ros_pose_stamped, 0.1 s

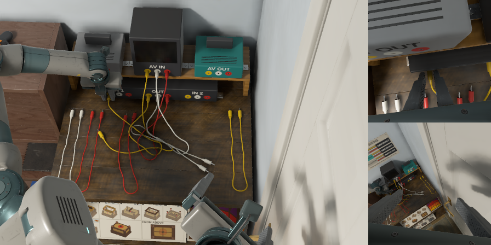R 305 -221 677, 66 30 -69, 5 -93 -36, 128. L 604 535 35, 20 16 -97, 63 -78 0, 20. Base. Camera -41 -419 1527, 41 38 -83, 66 -75 -1
right_pose: {position: {x: 0.3046, y: -0.2209, z: 0.6767}, orientation: {x: -0.918, y: 0.043, z: -0.353, w: 0.177}}
right_gripper: {position: 0.1280}
left_pose: {position: {x: 0.6042, y: 0.5346, z: 0.0348}, orientation: {x: -0.936, y: -0.328, z: -0.123, w: 0.044}}
left_gripper: {position: 0.0201}
base: {forward: 0.0000, left: 0.0000, turn_left: 0.000}

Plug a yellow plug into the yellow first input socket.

right_pose: {position: {x: 0.3044, y: -0.2209, z: 0.6768}, orientation: {x: -0.918, y: 0.043, z: -0.353, w: 0.178}}
left_pose: {position: {x: 0.6047, y: 0.5345, z: 0.0350}, orientation: {x: -0.936, y: -0.329, z: -0.122, w: 0.044}}
left_gripper: {position: 0.0261}
base: {forward: -0.0001, left: -0.0001, turn_left: 0.000}
